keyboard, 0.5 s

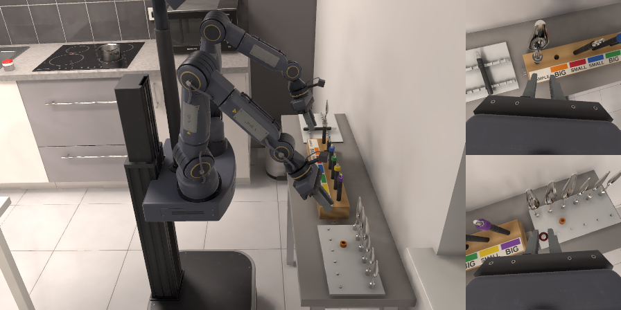R 236 812 1029, 58 79 -18, -29 0 -96, 18. L 258 788 1479, 34 92 -20, -36 -6 -93, 25. Base. Camera 916, -3 52 85, 100 5 0

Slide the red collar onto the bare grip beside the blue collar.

R> d13 r38 w114 q6 x3 L> d23 f13 w92 i5 q8 j17
